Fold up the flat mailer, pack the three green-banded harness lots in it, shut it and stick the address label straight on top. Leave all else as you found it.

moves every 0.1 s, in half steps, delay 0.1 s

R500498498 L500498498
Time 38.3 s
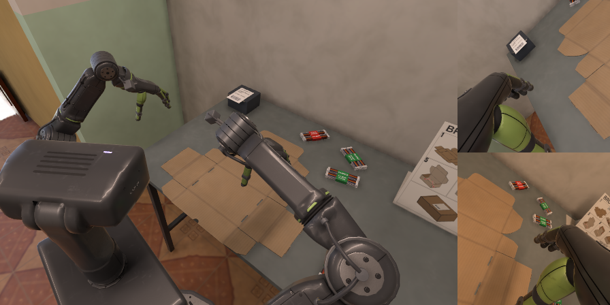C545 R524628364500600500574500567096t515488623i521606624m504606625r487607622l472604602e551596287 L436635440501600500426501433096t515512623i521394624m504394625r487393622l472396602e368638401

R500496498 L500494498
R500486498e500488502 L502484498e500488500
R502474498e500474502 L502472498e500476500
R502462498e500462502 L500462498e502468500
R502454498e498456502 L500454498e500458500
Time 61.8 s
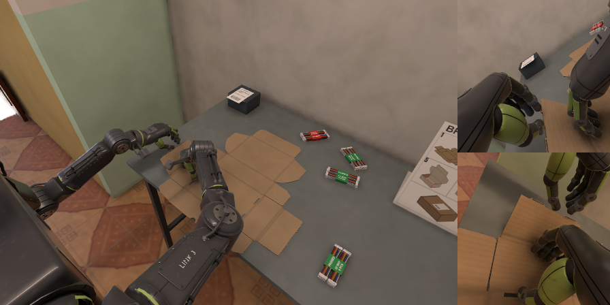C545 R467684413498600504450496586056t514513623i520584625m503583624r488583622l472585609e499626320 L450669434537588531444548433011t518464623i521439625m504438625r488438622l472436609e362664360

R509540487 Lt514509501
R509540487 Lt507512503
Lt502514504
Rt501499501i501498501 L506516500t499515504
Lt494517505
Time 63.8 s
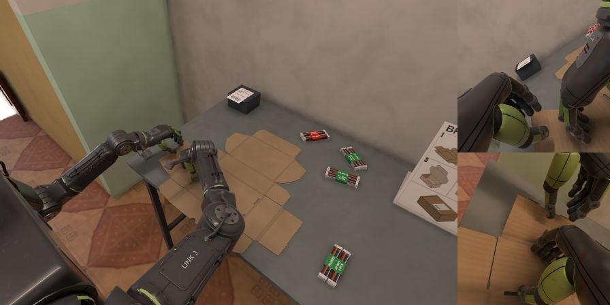C545 R467684413498600503450497586055t515515624i521586625m504584624r488582622l472585609e499625320 L452670433537588529444547432018t516472625i521439625m504438625r488438622l472436609e363665360

R507494487 L455484539
R507480490t500499500 L461484531
R507470492t500498500i500497500 L490488519
R511476491m500499500e514478501 L535492519
R525490486e520482496 L574498528
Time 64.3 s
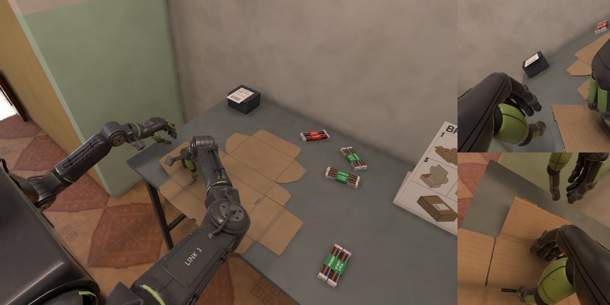C545 R468680411500600500449500586055t514513625i521583626m504583625r488583622l472585609e502624319 L447667440538588529444547432015t515468625i521439625m504438625r488438622l472436609e358661364

R548498482 L596500536
R566500477 L601502538
R581500470 L602508536
R589498465 L592518531
R591498465 L557532516
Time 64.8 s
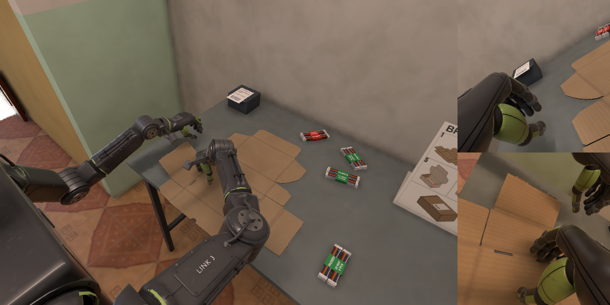C545 R487680405500600500450500586056t514512625i521583625m504583625r488583622l472585609e513622311 L474670451537588529444546431015t515468625i521439625m504438625r488438622l472436609e386658373

R587500467 L524542504
R579502470 L506548498
R564502475 L502542496
R541502483e511496491 L500524496
R523504490
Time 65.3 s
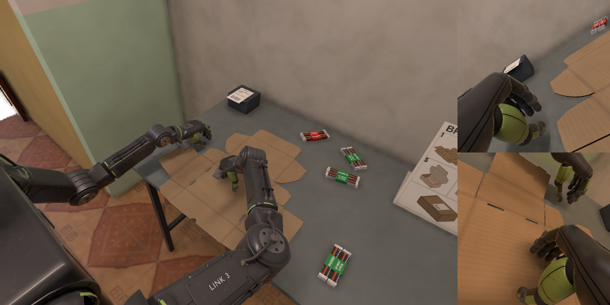C545 R506681398500600500449500586056t514512625i521582625m504583625r488583622l472585609e520623304 L478681452537588529444546432015t515468625i521439625m504438625r488438622l472436609e389659371

R508506495
R500514496
R498520498
R500524498
R500534496
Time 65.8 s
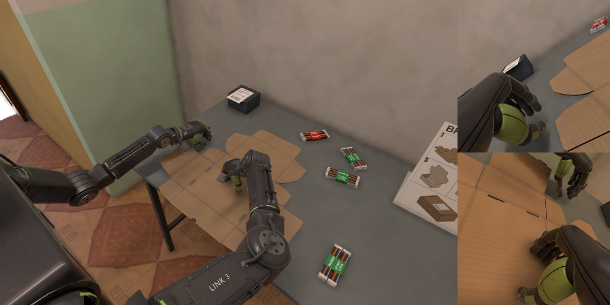C545 R507683398500600500450500586054t514512625i521581625m504581625r488583622l472585609e520624304 L477681452537588529444547432015t515468625i521439625m504438625r488438622l472436609e389659371

R500542494
R503544492t501500500m500502501 L502502502
R503544492t501501500i499504501m500503501
Rt501502500i499505501
Ri499507501m500504501
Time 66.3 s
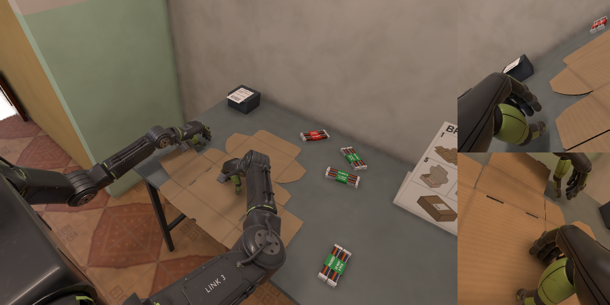C545 R507683399500600502449498586055t515509624i521578625m504580625r488583622l472585609e518624306 L477681451537588529444547432015t515468625i521439625m504438625r488438622l472436609e390659371

Rt501504500i499508501m500505501
Rm500506501
Rt501504500i499509500 L502502504
Rt501504500i498509500 L504504506
Ri498510501m500505502
Rt501504501i498510501
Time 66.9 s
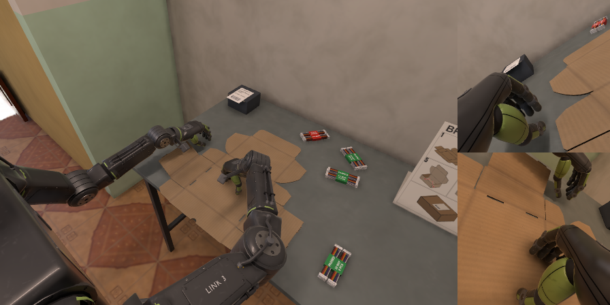C545 R507683399499600502449498586056t515510624i521580625m504582624r488583622l472585609e518625305 L477681452537588529444547432015t515468625i521439625m504438625r488438622l472436609e390659372

hold
R503544492494500498500t501504501i498511501
R500542494i498511500 L502510504
R500540494t501504500 L504522502
R500538494 L506526500
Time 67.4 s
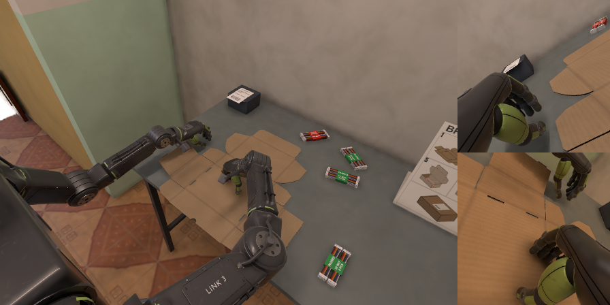C545 R507683398499600502449498586055t515511625i521581626m504583625r488583622l472585609e518625305 L477682452537588530444547432015t515468625i521439625m504438625r488438622l472436609e390659371

L506520498
Ri499510499 L508510497
L513508493
L517506489
Ri501496500 L519504487t501503500
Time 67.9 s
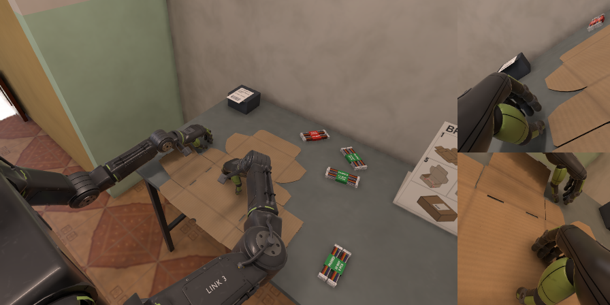C545 R507683399500600502449499586061t515511624i520590625m504582625r488583622l472585609e518625305 L479685451538588530444547432012t514466624i521439625m504438625r488438622l472436609e391659370

Rt500505500i501492500 L517504487
Ri501490501 Lt502504500
Rt500507500i501490501m499506503 Lt505504501
Ri501489501m499507503 Lt506505502
Rt500508500i501489500m499508503 Lt507505502
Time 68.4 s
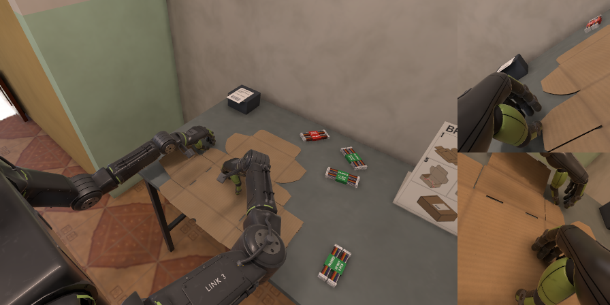C545 R507683399500600502449499586061t515508624i520588625m505580625r488583622l472585609e518625305 L481685449537588530444547432012t511466623i521439625m504438625r488438622l472436609e393660369

Rt500509500i501488500 L506498494t508506502
R501536490t500510500i501488499m499509502 L511492493t509506502
Rm499510502 L513482491t510506502
R501536490t500511500i500490500 L513474489t511504501
Rt500511500m499511503 L513470489t513503501
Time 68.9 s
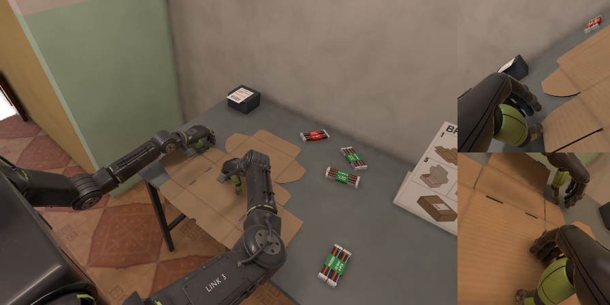C545 R507683399500600501449499586056t515509624i522579625m504580625r488583622l472585609e518624305 L482682449537588530444547432016t509470624i521439625m504438625r488438622l472436609e394660369

Rt500512500 L515472487t514502501
Ri500496501m499511503 L517474487t515501501
Ri500497500m499512502 L519474485t516501501
Ri500498500 L523476484t517501501
Rt500509499m499512502 L525480482t518501500e510498501
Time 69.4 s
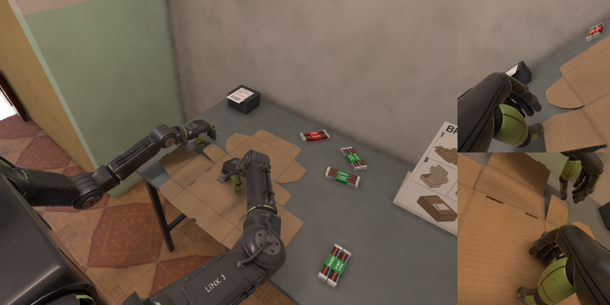C545 R507683399500600502449498586053t515512625i521579626m504581625r488583622l472585609e518625305 L483674447537588530444547432015t511469624i521439625m504438625r488438622l472436609e395659369

Ri500499500m499512502 L523490484e506498500
Rt500508499m499512502 Lt517501500e504500498
Rt500506499i500499500 Lt516502500
R503536492i500499500 Lt514502501
Rt501504500i500499500 Lt513503501
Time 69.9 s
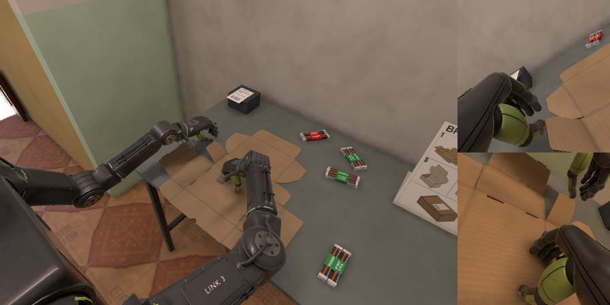C545 R507683399500600502450498586051t514515624i521580625m504582625r488583622l472585609e518625305 L485670445537588530444547432012t518465623i521439625m504438625r488438622l472436609e396658370

Rt501502500i500499500 Lt510506502
Rt501501500i500499500m499511502 Lt498504501
Rt500500501i499500500 L502498502t488500500
Rt500499501 Lt488499499
Rt500498501 L491500511i500499500m500499500r500499500l500499500
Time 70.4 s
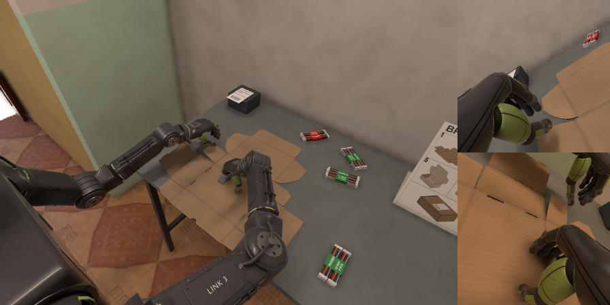C545 R507683399500600502449498586051t515516624i521581625m504583625r488583622l472585609e518625305 L487672444537588529444547432015t520469625i521439625m504438625r488438622l472436609e396659370

Rt500497501 L474504528t497500500
Rt500496500m499510502 L465510535496504498500t499502500i500498500m500498500r500498500l500497500
Rt500495500 L470520530491514491500l500498500
Rt500494500i500501500 L480528521487520485500t499503500i500497500m500497500r500497500l500497500
L487534515485522483500
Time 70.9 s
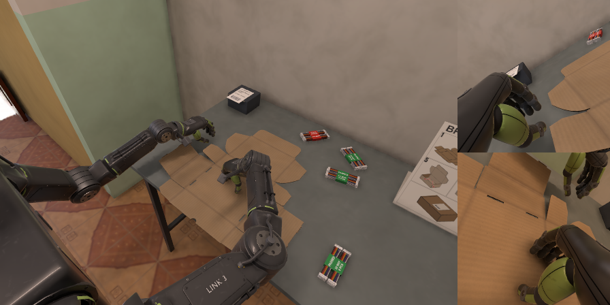C545 R507683399500600502449498586051t515515624i521580625m504582625r488583622l472585609e518625305 L480675450543587523441546433018t515470624i521437625m504436625r488436622l472434609e387655376

Rt500494501 L491538511483524483500e480476529
Rt500493501i500503501 L497534510487518487500t500504500i500497500m500497500r500497500l500497500e501486516
Rt500492501 L508524505493510491500i500497500
Ri500504500 L516518495i500497500m500497500r500497500l500497500
Rt500492500i499505500m499511502 L525506486t500502500i500498500
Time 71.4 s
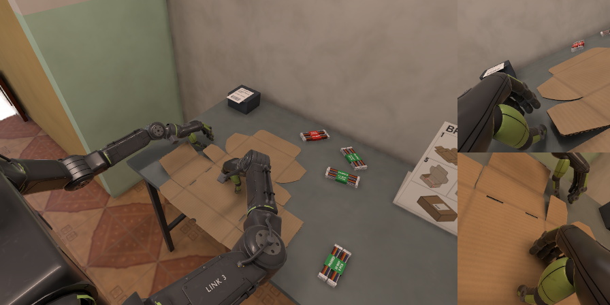C545 R507683399500600502449498586052t515514625i521579626m504582625r488583622l472585609e518625305 L480683452555583507437547438027t515474624i521432625m504432625r488432622l472430609e386652380

Rt500491500i499506500 L530498480
Rt500491500 L528490480
Rt500490500i500504500 L521484484
Ri500504500 L517474485
Rt500489500 L519470487502498504500t501501500i500499500m500499500r500499500l500498500
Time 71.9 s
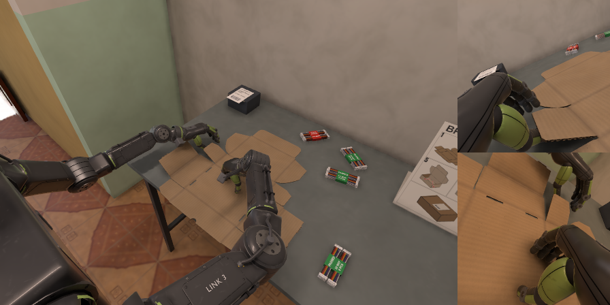C545 R507683399500600502449498586053t515514624i521582625m504582625r488583622l472585609e518625305 L485681448555583507437547438030t515476624i521431625m504431625r488430622l472429609e389653379

L523466484505496510500t501502500
Rt500489500 L532466480509494519500t501503500i500498500m500497500r500498500l500497500
Rt500489500m499512503 L536472479512494529500i500498500r500498500
Ri501502501 L542476477511498535500t501503500i500497500m500497500r500497500l500498500
Rt499489500 L544482475511502535500
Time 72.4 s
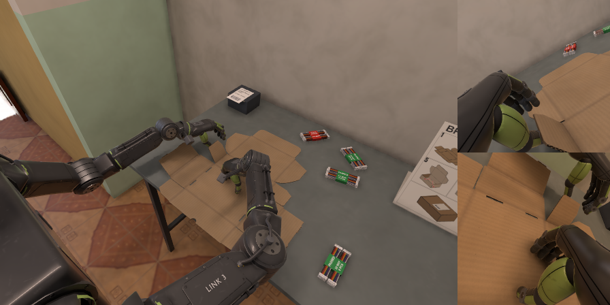C545 R507683399500600502449498586056t515512624i521583625m504582625r488583622l472585609e518625305 L493673443540591514432540438036t515479624i521429625m504428625r488428622l472426609e398651378

L542490473510506529500t501503500i500498500r500498500l500498500
Rt499496500m499512502 L540498471507508517500m500499500
Rt499498500 L538504473504510506500t501502500i500499500m500499500r500499500l500498500e522486504
Rt499499500i501500500 L536512473500510502500i500499500m500499500r500499500
Rt499500500 L534518477500510500500i500498500m500498500r500498500l501498500
